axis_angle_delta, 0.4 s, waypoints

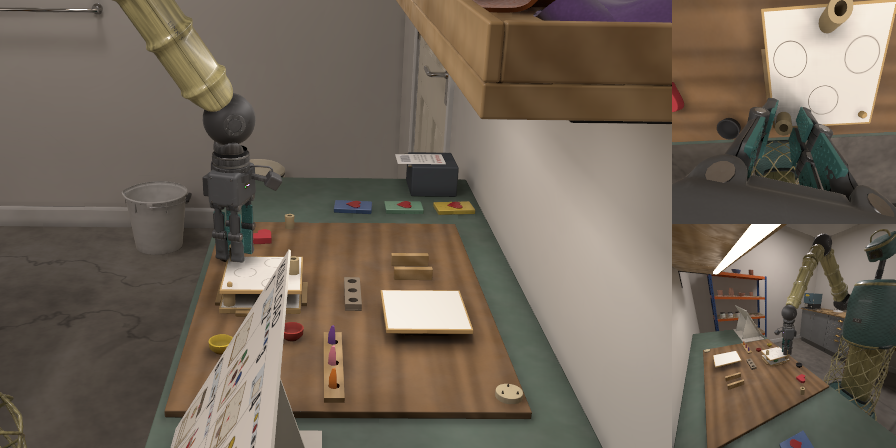R 745 -111 82, 1 0 -100, -36 -93 -1, 27. Base. Camera 867 -1416 660, 4 92 -38, 100 -4 2

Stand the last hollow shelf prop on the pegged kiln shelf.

position: 0.1 0.2 1.1; gripper: 2.7
